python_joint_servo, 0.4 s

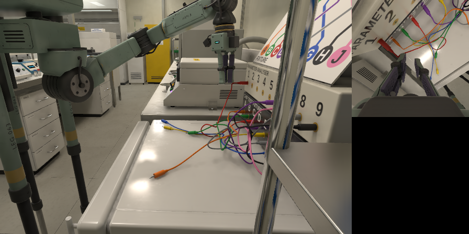R joints -69 108 71 90 -110 -103 11, 715 160 189, 8 -6 -100, -63 -78 0, 21. Torso joints 619. Base. Camera 638 -609 309, -12 94 -33, 99 13 0
arm.servo_j([-1.196, 1.890, 1.238, 1.571, -1.923, -1.790, 0.193])
arm.gripper.move(0.021)
torso.move(0.619)
base.move(0.000, 0.000, 0.000)

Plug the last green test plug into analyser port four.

arm.servo_j([-1.218, 1.838, 1.213, 1.638, -1.960, -1.818, 0.783])
